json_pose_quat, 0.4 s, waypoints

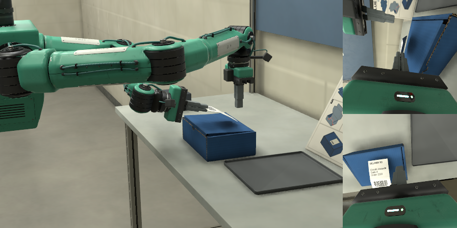R 738 -208 173, 0 0 -100, 0 -100 0, 0. L 652 -121 148, 97 -4 -24, -23 2 -97, 0. Base. Camera 45 -1727 602, 28 92 -27, 95 -30 -3
{"right": {"position": [0.738, -0.208, 0.173], "rotation": [0.000, 1.000, 0.000, 0.002], "gripper": 0.000}, "left": {"position": [0.652, -0.121, 0.148], "rotation": [0.429, -0.541, 0.570, -0.445], "gripper": 0.000}, "base": [0.000, 0.000, 0.000]}

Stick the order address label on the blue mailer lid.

{"right": {"position": [0.737, -0.141, 0.146]}, "left": {"position": [0.646, -0.121, 0.108]}, "base": [-0.001, 0.001, 0.000]}
